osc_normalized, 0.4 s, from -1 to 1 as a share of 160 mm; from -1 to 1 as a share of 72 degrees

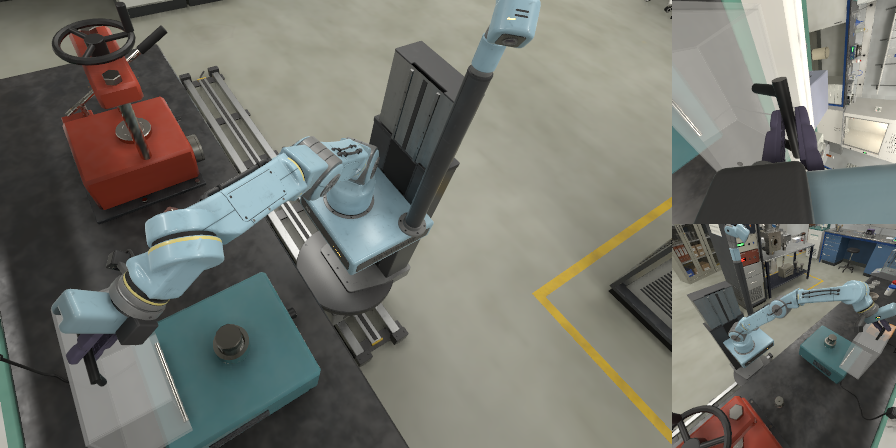R 743 331 385, 82 14 -55, 56 0 83, 12. Base. Camera 595 599 923, -36 -44 -82, -84 53 9

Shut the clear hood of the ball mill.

[-0.207, 0.001, 0.016, 0.000, 0.005, 0.001, 0.78, 0.000, 0.000, 0.000]
